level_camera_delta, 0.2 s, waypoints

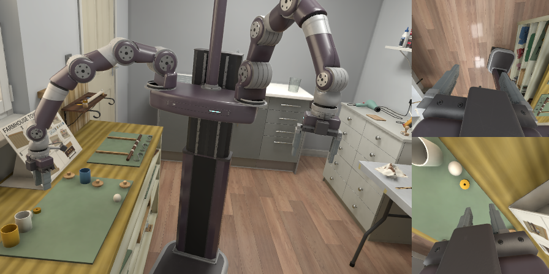R -567 647 988, 0 100 0, -86 0 51, 40. L 353 335 793, 0 100 0, -97 0 25, 94. Base. Camera 739, 4 37 93, 99 -10 0

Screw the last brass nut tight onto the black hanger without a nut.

R500500500500500500500 L500500499 B539510500
